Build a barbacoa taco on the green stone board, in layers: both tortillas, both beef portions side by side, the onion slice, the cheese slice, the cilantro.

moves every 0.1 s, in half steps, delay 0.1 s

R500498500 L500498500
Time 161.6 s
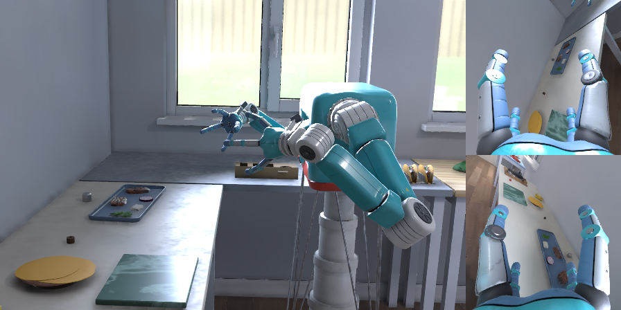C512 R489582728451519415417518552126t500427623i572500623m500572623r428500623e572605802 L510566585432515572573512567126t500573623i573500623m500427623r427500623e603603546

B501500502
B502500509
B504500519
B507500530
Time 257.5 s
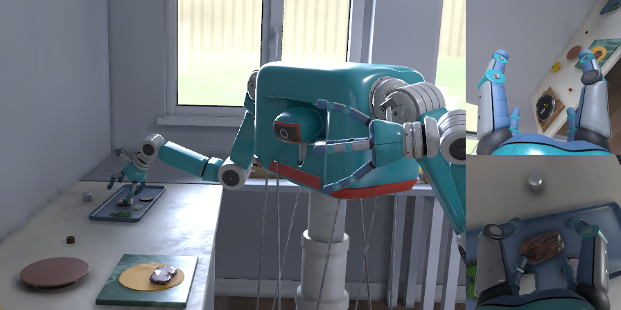C512 R406632701448581527576530557088t500449623i550500623m500551623r449500623e502605675 L540546474405515527529512595126t500573623i573500623m500427623r427500623e623597488

R499496496507468481500
R499496496507468481500
R500496498506466483500
R500496498506466483500
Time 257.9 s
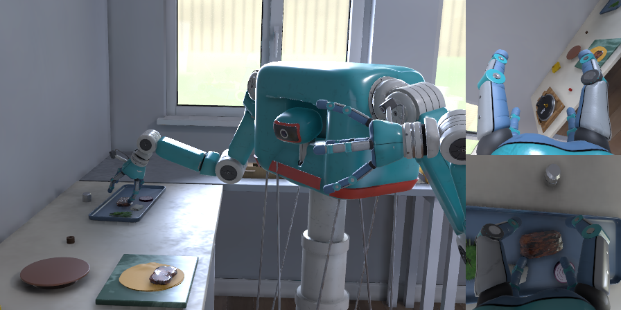C512 R406631700455587519564516575089t500449623i551500623m500552623r448500623e500601681 L540546474405515527529512595126t500573623i573500623m500427623r427500623e623597488

R501498496504466484500
R499496496504466484500
R499496498504466484500
R499496498504464484500
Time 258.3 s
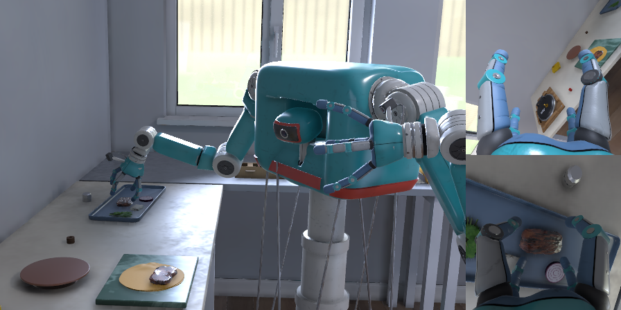C512 R406631699462592512544506590089t500449623i551500623m500552623r448500623e496597686 L540546474405515527529512595126t500573623i573500623m500427623r427500623e623597488

R501498496501464486500
R501496496501464488500
R499496496501464488500
R499498496501464488500
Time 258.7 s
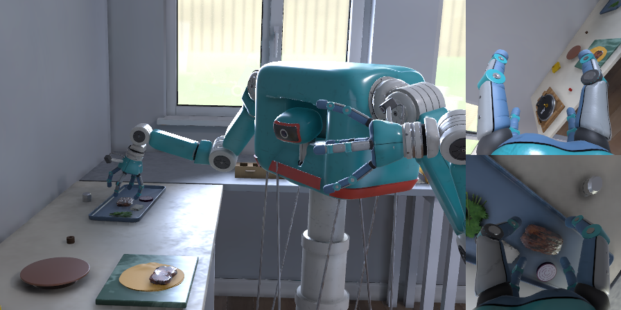C512 R406631698469595504518502598089t500449623i551500623m500552623r448500623e493593690 L540546474405515527529512595126t500573623i573500623m500427623r427500623e623597488

R501498496498464489500
R500496498498464489500
R500496498498462489500
R501496496498462491500
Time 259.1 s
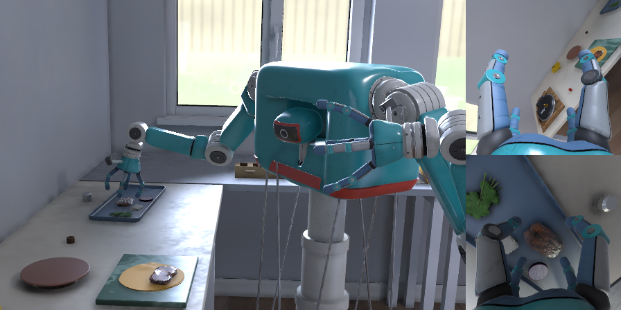C512 R407631698478597497491501600089t500449623i551500623m500552623r448500623e489588693 L540546474405515527529512595126t500573623i573500623m500427623r427500623e623597488

R499496496496464493500
R499498496496464493500
R500498498496462493500
R500498498496462493500
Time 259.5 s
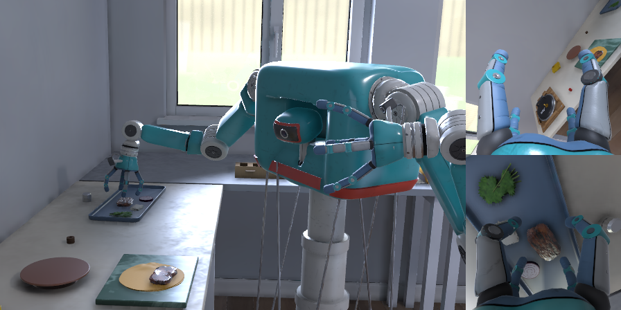C512 R407631696485598489464505593089t500449623i551500623m500552623r448500623e486584694 L540546474405515527529512595126t500573623i573500623m500427623r427500623e623597488

R499496498493464494500
R501496496493464494500
R501498496493464494500
R501498496493466496500
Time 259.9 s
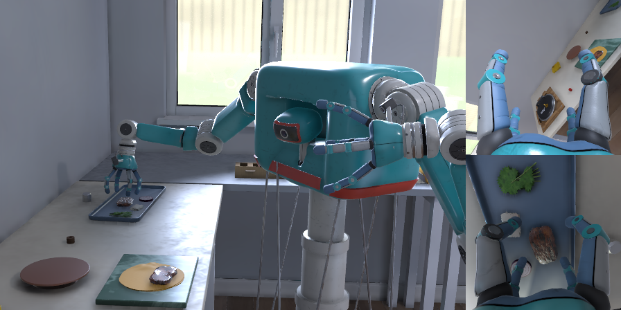C512 R407631696494598481440512579089t500449623i551500623m500552623r448500623e481580694 L540546474405515527529512595126t500573623i573500623m500427623r427500623e623597488

R500496498495472497500
R500498498497480497500
R500498500498490500500
R500498500
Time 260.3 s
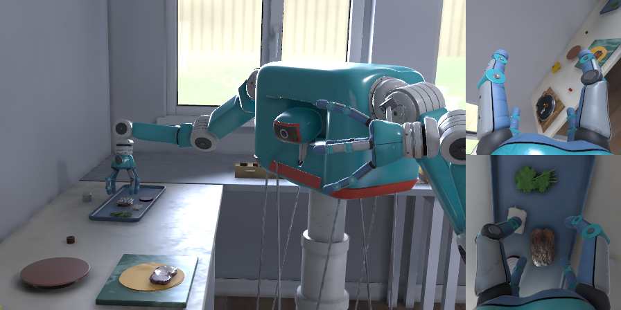C512 R407631695501597477427516567089t500449623i551500623m500552623r448500623e478578693 L540546474405515527529512595126t500573623i573500623m500427623r427500623e623597488

hold
hold
R503512495
R504526491
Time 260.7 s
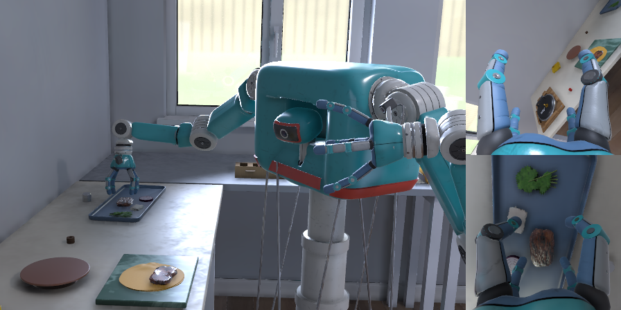C512 R407632695500597477427516566089t500449623i551500623m500552623r448500623e478578693 L540546474405515527529512595126t500573623i573500623m500427623r427500623e623597488

R506534491502498499500
R504530493
R503522495
R500514498
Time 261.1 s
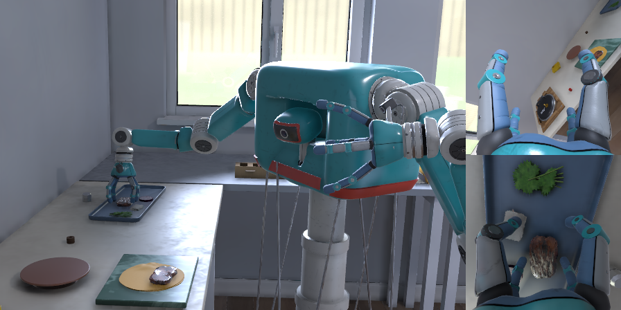C512 R408639693501598478426516566089t500449623i551500623m500552623r448500623e478580691 L540546474405515527529512595126t500573623i573500623m500427623r427500623e623597488

hold
R500502500
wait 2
R501500502t500502500i497500500m500497500r503500500
R501498504t500505500i493500500m500493500r508500500
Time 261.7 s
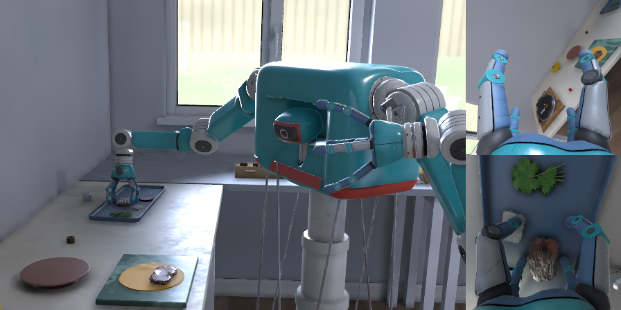C512 R408639693501598479427515566089t500449623i551500623m500551623r448500623e478580691 L540546474405515527529512595126t500573623i573500623m500427623r427500623e623597488

R501498506t500506500i492500500m500492500r508500500
R501498506
R501498506t500504500i495500500m500494500r505500500
R501498506t500505500i495500500m500494500r505500500
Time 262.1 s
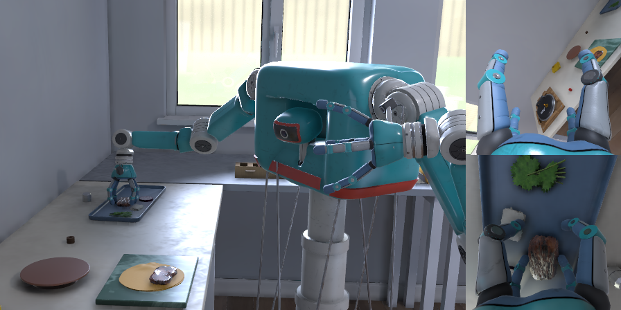C512 R408640694501598478427516566075t500455623i543500623m500544623r456500623e478580691 L540546474405515527529512595126t500573623i573500623m500427623r427500623e623597488

R501498506t500506499i494500499m500493499r507500499
Rt500506499i493500499m500493499r507500499
R500498502t500506499i493500499m500492499r508500499
R500498502
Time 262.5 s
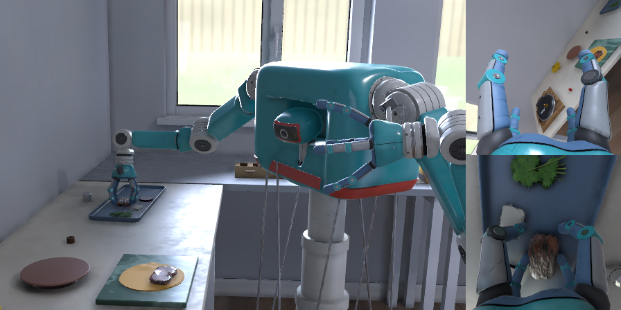C512 R408640695501598478427516566065t500462623i536500622m500540623r459500623e477580691 L540546474405515527529512595126t500573623i573500623m500427623r427500623e623597488

Rt500502501i498500501m500497501r503500501
Rt500504501i498500501m500500501r500500501
Rt500502500i497500500m500495500r505500500
Rt500504499i493500499m500490499r510500499
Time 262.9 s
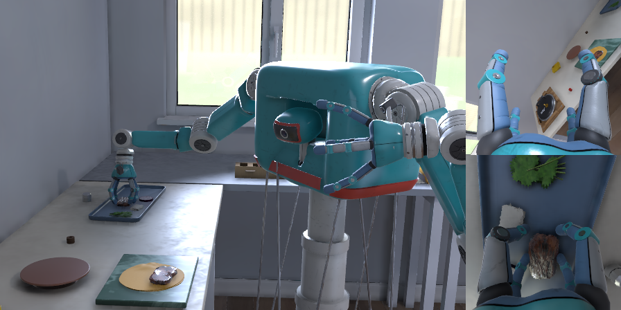C512 R408639695501598478427516566061t500466623i533500623m500541624r459500624e477579691 L540546474405515527529512595126t500573623i573500623m500427623r427500623e623597488

Rt500504499i493500498m500489498r511500498
hold
Rt500503499i496500499m500490498r510500498
Rt500502500m500490499
Rt500500501i500500501m500496499r504500499
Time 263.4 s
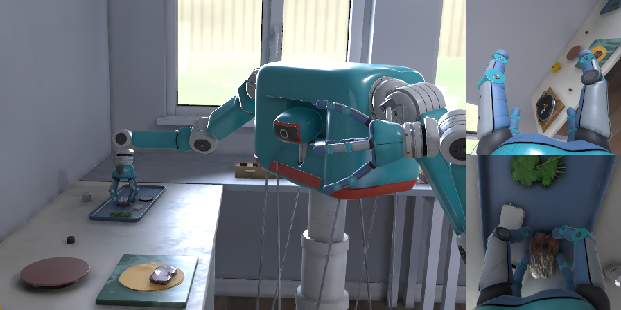C512 R408640695501598478427516566055t500470623i526500622m500539623r461500623e477579691 L540546474405515527529512595126t500573623i573500623m500427623r427500623e623597488

Rt500502500i497500500m500492499r508500499
Rt500497501i507500502m500494500r506500500
Rm500492500r508500500
R500496500m500491500r509500500
R500488500m500490499r510500499
R500478500t500499500m500489498r511500498
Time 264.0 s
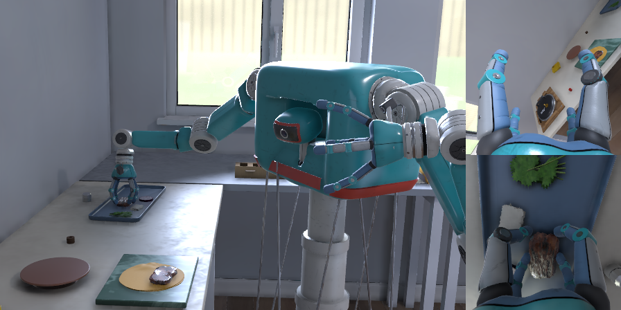C512 R408639695501598478427516566057t500468623i532500623m500539624r462500624e478579692 L540546474405515527529512595126t500573623i573500623m500427623r427500623e623597488

R502466500m500488498r511500498
R502458500m500487497r512500498
R502460500m500486497r513500497
R500466500m500486497r513500497
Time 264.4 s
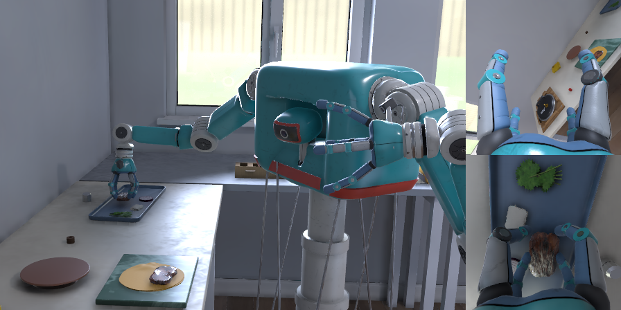C512 R408632695501598478427516566056t500467623i532500623m500537624r463500624e478578694 L540546474405515527529512595126t500573623i573500623m500427623r427500623e623597488

R500480500m500486497r513500497
Rm500485496r514500497
Rm500485496
Rm500484496r515500496
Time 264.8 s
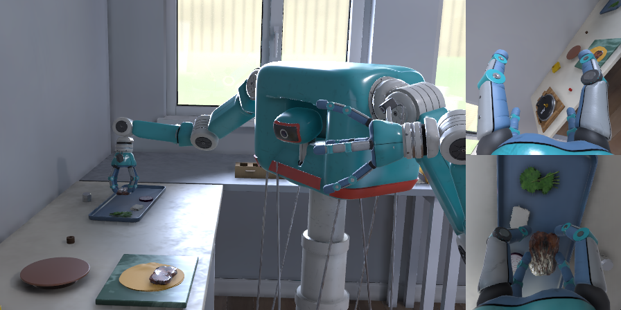C512 R408629695501598478427516566055t500467623i532500623m500536624r464500624e479578694 L540546474405515527529512595126t500573623i573500623m500427623r427500623e623597488

R500494498
R504480484500502500500m500484496r515500496
R509464465m500484495r516500495
R516450442499502498500e514510503
